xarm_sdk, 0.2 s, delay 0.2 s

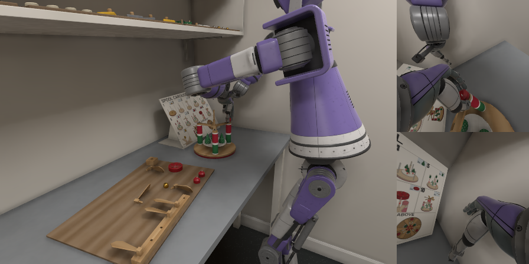R 490 -400 172, 27 -32 -91, 59 -69 42, 96, tips 15 -12 123, 21 106 124, 4 106 125, -13 107 122. L 383 -167 156, 2 -2 -100, -22 97 -2, 28, tips 16 -25 124, 24 -68 125, 6 -69 125, -10 -43 56. Base. Camera -135 899 501, 53 -78 -33, -84 -54 -4
right.set_servo_cartesian([489.9, -399.7, 171.7, 155.2, 0.2, 40.2])
right.set_gripper_position(850)
right.move_thumb(14.9, -12.1, 123.0)
right.move_index(21.1, 105.7, 124.2)
right.move_middle(4.0, 106.3, 125.3)
right.move_ring(-12.5, 106.7, 121.6)
left.set_servo_cartesian([382.7, -166.7, 156.1, -178.8, 0.8, -167.0])
left.set_gripper_position(248)
left.move_thumb(15.9, -25.3, 123.8)
left.move_index(23.9, -67.9, 124.8)
left.move_middle(6.2, -68.8, 125.1)
left.move_ring(-10.1, -43.1, 55.6)
base.move(0.0, 0.0, 0.0)

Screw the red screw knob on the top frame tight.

right.set_servo_cartesian([489.9, -399.8, 171.9, 155.2, 0.3, 40.2])
right.move_thumb(14.9, -12.0, 123.1)
right.move_index(21.1, 105.6, 124.2)
right.move_ring(-12.6, 106.7, 121.6)
left.set_servo_cartesian([384.1, -167.6, 156.2, -178.1, -0.5, -123.6])
left.set_gripper_position(264)
left.move_thumb(14.8, -23.9, 123.8)
left.move_index(23.9, -68.5, 124.8)
left.move_middle(6.1, -68.3, 125.2)
left.move_ring(-10.1, -40.5, 64.4)
base.move(-0.1, 0.2, 0.0)
